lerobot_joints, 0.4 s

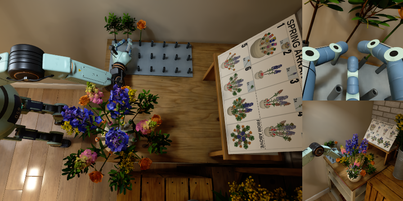R joints -8 56 73 -82 -72 134, 613 332 100, 18 98 -12, 98 -18 -6, 18, tips 0 -16 146, 15 8 147, -15 9 147. Torso joints 204. Base. Camera 709 -272 955, 4 32 -95, 100 1 4
{"j1.pos": -8.0, "j2.pos": 55.6, "j3.pos": 73.2, "j4.pos": -81.6, "j5.pos": -72.0, "j6.pos": 134.2, "grip.pos": 13, "thumb_x.pos": 0.0, "thumb_y.pos": -16.4, "thumb_z.pos": 146.4, "index_x.pos": 14.9, "index_y.pos": 8.4, "index_z.pos": 146.8, "middle_x.pos": -14.9, "middle_y.pos": 9.0, "middle_z.pos": 147.0, "t1.pos": 203.8, "forward.pos": 0.0, "left.pos": 0.0, "turn_left.pos": 0.0}

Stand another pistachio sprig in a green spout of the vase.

{"j1.pos": -9.5, "j2.pos": 56.4, "j3.pos": 71.7, "j4.pos": -80.7, "j5.pos": -70.6, "j6.pos": 133.4, "grip.pos": 12, "thumb_x.pos": 0.0, "thumb_y.pos": -16.2, "thumb_z.pos": 146.5, "index_x.pos": 14.9, "index_y.pos": 8.5, "index_z.pos": 146.8, "middle_x.pos": -14.5, "middle_y.pos": 9.0, "middle_z.pos": 146.9, "t1.pos": 203.8, "forward.pos": 0.0, "left.pos": 0.0, "turn_left.pos": 0.0}
